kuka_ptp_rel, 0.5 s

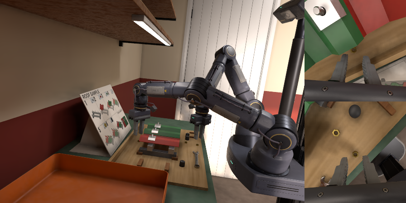R joints -9 30 23 124 -41 47 -70, 332 -73 61, 0 0 -100, -72 -69 0, 27. L joints -15 74 21 36 -39 82 -4, 642 -6 63, 0 0 -100, 57 82 0, 27. Torso joints 510. Base. Camera 428 1059 439, 14 -97 -19, -98 -16 9

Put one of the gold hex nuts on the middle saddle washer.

R: PTP_REL {A1 -1.39, A2 4.51, A3 -3.68, A4 1.19, A5 -4.99, A6 -5.11, A7 5.28}
L: PTP_REL {A1 0.47, A2 0.57, A3 -2.71, A4 4.27, A5 1.48, A6 -4.87, A7 15.86}
